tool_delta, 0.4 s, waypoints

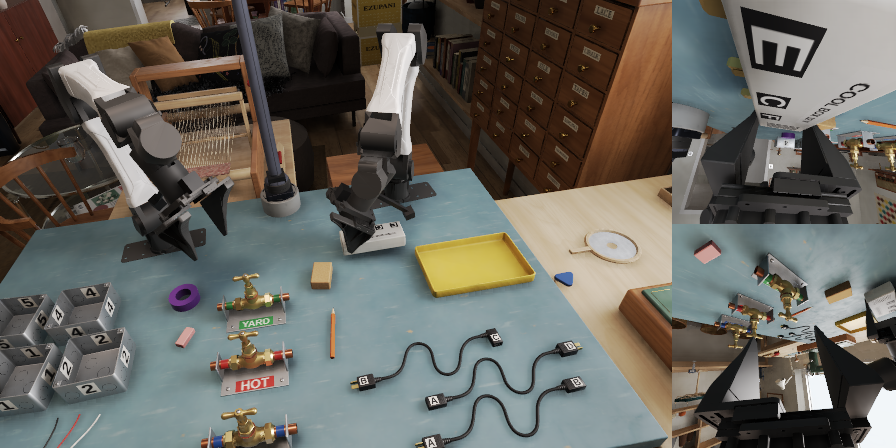R -275 488 565, 51 79 -33, 49 4 87, 75. L -18 620 694, -59 80 -11, 12 -4 -99, 56. Camera 1432, -5 63 77, 100 8 0

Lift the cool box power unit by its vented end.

R500500500500500500500 L507493508505500506490
